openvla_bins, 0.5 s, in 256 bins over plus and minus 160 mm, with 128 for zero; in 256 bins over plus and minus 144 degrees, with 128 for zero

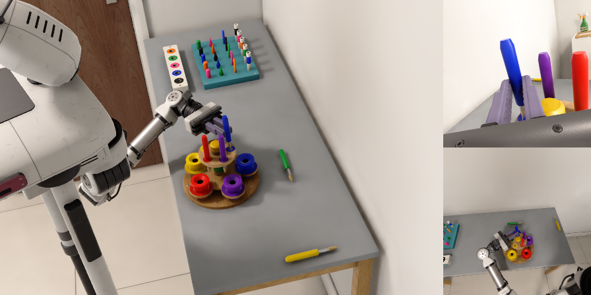R 10 -48 1766, 66 41 -63, -74 50 -45, 15. Base. Camera 1334, -10 -74 -67

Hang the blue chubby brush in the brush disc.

130 136 134 127 128 128 20 128 128 128
